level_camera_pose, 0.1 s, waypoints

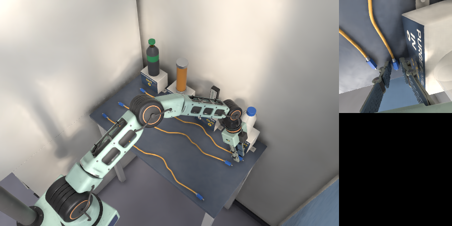R 305 1141 581, 27 95 -19, 66 -4 75, 26. Base. Camera 1167, 0 82 58, 100 0 0
R576785395527595481566496575026 B500500500

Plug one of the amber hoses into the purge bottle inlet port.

R576786395527595482566496575026
